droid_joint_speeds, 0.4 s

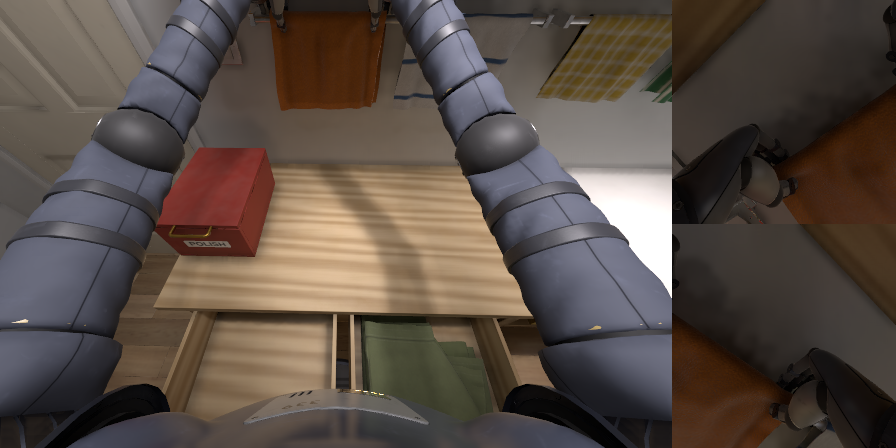R joints 91 2 -39 45 11 -58 32, 844 -89 611, 61 -2 -80, 79 -2 61, 17, tips 15 25 125, 21 57 127, 4 57 127, -13 59 122, -27 49 110. L joints 92 10 -48 47 26 -53 29, 850 128 607, 60 -2 -80, -80 3 -60, 16, tips 15 -27 125, 21 -58 127, 4 -58 127, -13 -59 123, -28 -52 109. Torso joints 681. Base. Head 0 52. Camera 133 0 730, 61 0 -79, 0 -100 0

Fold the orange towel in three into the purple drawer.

[-0.03, 0.05, 0.00, 0.18, 0.00, -0.12, 0.02, 0.98, 0.000, 0.002, 0.000, 0.000, -0.003, -0.001, -0.002, -0.003, 0.000, 0.000, 0.000, 0.000, 0.001, -0.003, -0.002, -0.01, 0.06, 0.01, 0.20, -0.02, -0.13, 0.06, 0.98, 0.000, 0.000, 0.000, 0.000, 0.000, 0.000, 0.000, 0.000, 0.000, -0.002, -0.003, 0.002, 0.000, 0.000, 0.000, 0.000, 0.000, 0.000, 0.000, 0.00, 0.00]
